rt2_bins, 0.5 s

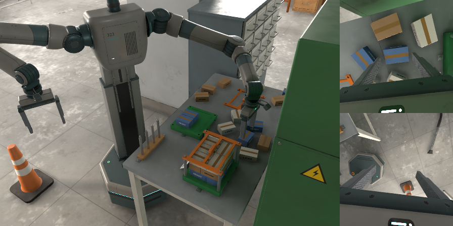R 382 -465 283, 0 0 -100, 0 -100 0, 128. L 648 453 74, 0 0 -100, 45 -89 0, 98. Base. Camera 1507 -358 1070, -73 32 -61, 43 90 -4

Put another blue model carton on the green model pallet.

0 128 128 128 128 128 128 0 128 128 98 128 128 128 59 128 128 128
